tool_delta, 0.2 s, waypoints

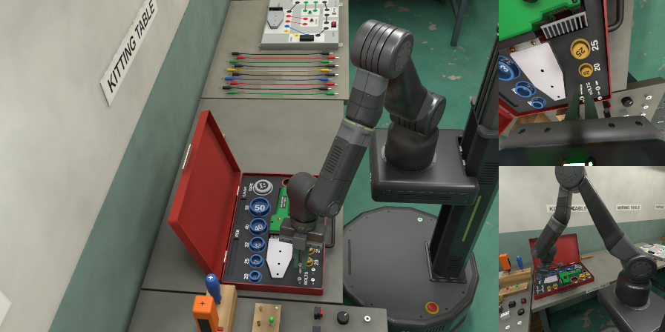R 33 1123 712, -10 95 -30, 95 0 -30, 9. Base. Camera 1191, -7 72 69, 100 9 0

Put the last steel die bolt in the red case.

R502500505500500500492 B500500500
